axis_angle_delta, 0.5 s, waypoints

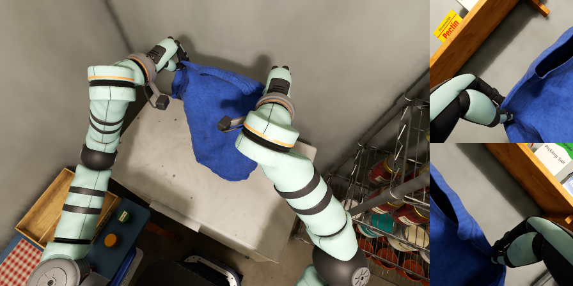R 608 -69 586, 56 5 -82, 82 6 57, 0, tips 10 33 105, 19 42 105, 1 42 106. L 609 162 588, 57 -5 -82, -82 7 -57, 0, tips 13 -32 105, 18 -43 106, 2 -38 105. Base. Camera 262 -120 966, 40 27 -88, 42 -90 -8

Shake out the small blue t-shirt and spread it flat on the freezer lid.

right position: -1.0 0.0 -2.5; rotation: -0.13 -0.99 0.09 0.3; thumb: 0.5 2.3 -1.0; index: -0.3 -1.4 -0.7; middle: 0.3 -1.0 -0.5
left position: -1.0 0.1 -2.4; rotation: -0.17 -0.99 -0.03 0.4; thumb: 0.3 -2.2 -1.0; index: -0.2 1.5 -0.7; middle: 0.2 0.7 -0.4
base: 0.0 0.0 0.0
